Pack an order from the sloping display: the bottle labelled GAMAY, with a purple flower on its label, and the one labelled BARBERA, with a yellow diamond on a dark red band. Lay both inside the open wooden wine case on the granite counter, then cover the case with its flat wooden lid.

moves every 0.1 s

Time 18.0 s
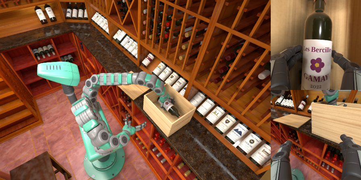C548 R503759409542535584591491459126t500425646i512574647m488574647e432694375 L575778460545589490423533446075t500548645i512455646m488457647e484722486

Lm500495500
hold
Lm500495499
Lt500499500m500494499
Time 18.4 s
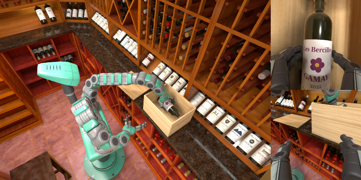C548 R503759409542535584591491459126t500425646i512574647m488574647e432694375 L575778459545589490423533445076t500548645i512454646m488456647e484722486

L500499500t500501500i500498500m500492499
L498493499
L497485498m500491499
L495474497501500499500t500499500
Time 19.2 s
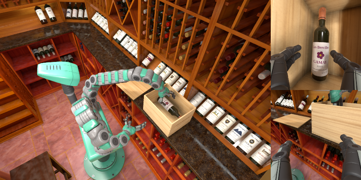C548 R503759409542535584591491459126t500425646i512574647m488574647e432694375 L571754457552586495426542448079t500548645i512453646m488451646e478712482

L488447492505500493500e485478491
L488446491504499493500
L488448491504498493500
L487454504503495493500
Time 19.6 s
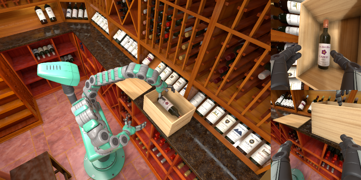C548 R503759409542535584591491459126t500425646i512574647m488574647e432694375 L566732454560580501431552449078t500548645i512453646m488452646e472702478

L488462522502491493500
L490476532500488494500
L493489535498488495500
L494496537497488496500
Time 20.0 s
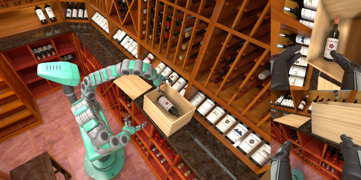C548 R503759409542535584591491459126t500425646i512574647m488574647e432694375 L562723467566575510445557439078t500548645i512453646m488452646e460694473

L493498543497486496500
L493500549497484495500
L491503552497483495500
L490505553497483494500
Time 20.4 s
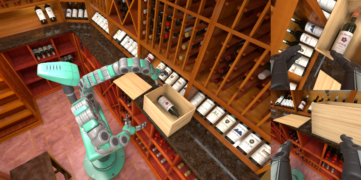C548 R503759409542535584591491459126t500425646i512574647m488574647e432694375 L559724487567571520463556426078t500548645i512453646m488452646e452691469

L489507552497483494500
L489509553497482494500
L488511553497482495500
L488512552497483494500
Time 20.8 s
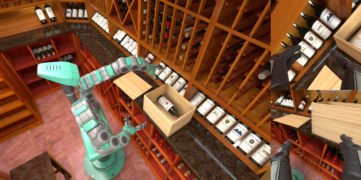C548 R503759409542535584591491459126t500425646i512574647m488574647e432694375 L554727510566567533487554417078t500548645i512453646m488452646e448692469

L486514552497483494500
L485513551498484493500
L485514551498484494500e502512501
L484515551498484493500
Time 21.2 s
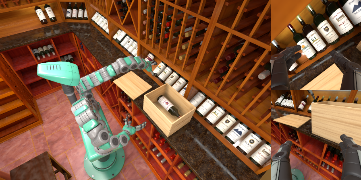C548 R503759409542535584591491459126t500425646i512574647m488574647e432694375 L547733531564562545511550414078t500548645i512453646m488452646e447695470

L483515551498484493500
L482515550498484493500
L481516550498484493500
L481516549498485492500
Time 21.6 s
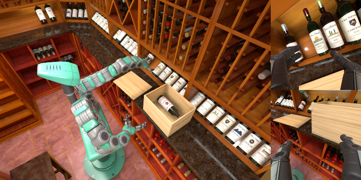C548 R503759409542535584591491459126t500425646i512574647m488574647e432694375 L539738552559557557535545418078t500548645i512453646m488452646e448699473

L481516550498485492500
L481515549499486492500
L482514549499486492500
L482514550499486491500
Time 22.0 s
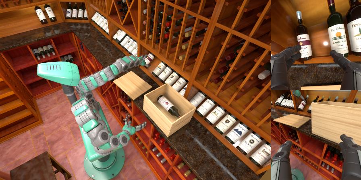C548 R503759409542535584591491459126t500425646i512574647m488574647e432694375 L530744573553553566556537426078t500548645i512453646m488452646e450703479

L486511549499488491500
L489509545499489492500
L493506536500492493500
L496503525501494495500
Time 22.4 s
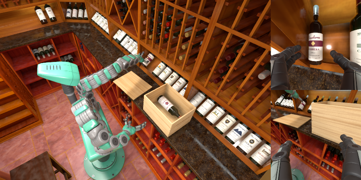C548 R503759409542535584591491459126t500425646i512574647m488574647e432694375 L526747590549548573569529434078t500548645i512453646m488452646e454706488

L498501513501497497500
hold
L500500500
hold
L501501501
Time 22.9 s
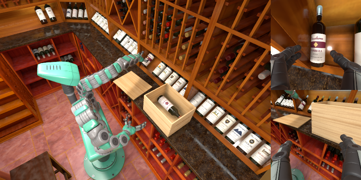C548 R503759409542535584591491459126t500425646i512574647m488574647e432694375 L525747593549546574571529435078t500548645i512453646m488452646e455707490

L505506505
L510513510
L514519515
L517523518
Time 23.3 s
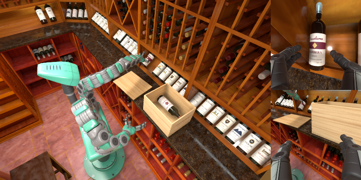C548 R503759409542535584591491459126t500425646i512574647m488574647e432694375 L529752596549546574571529436078t500548645i512453646m488452646e458709494

L518524519
L518522517
L517517515
L515511513
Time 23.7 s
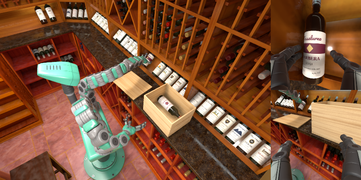C548 R503759409542535584591491459126t500425646i512574647m488574647e432694375 L536761603548547574571529436077t500548645i512453646m488455646e465717502

L513504509m500498500
L511501507m500497501
L511500509
L513500510m500502502
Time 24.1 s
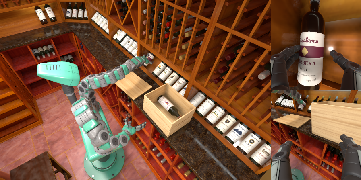C548 R503759409542535584591491459126t500425646i512574647m488574647e432694375 L540762605546546576573530438081t500548645i512451646m488448646e469722503

L515500511m500505502e502491522
L514500511i500503501m500507502e501488522
Li500504501m500509502
L508498507i500505501m500510502
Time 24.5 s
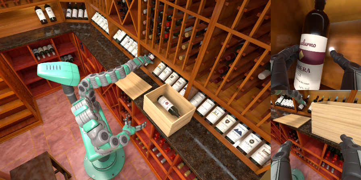C548 R503759409542535584591491459126t500425646i512574647m488574647e432694375 L543763607545546577573530439082t500548645i512450646m488448647e470723507

Li500505500m500510501
Li500504500
Lm500507500
Li500500501
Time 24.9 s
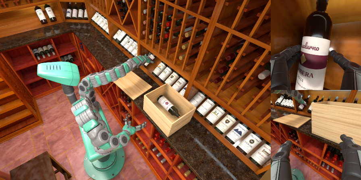C548 R503759409542535584591491459126t500425646i512574647m488574647e432694375 L544762608547546575572529437078t500548645i512454647m488453647e470721509

Lt500496500i500501500m500500499
Li500500499m500499499
Lt500496500i500500499m500499499
Lt500496500
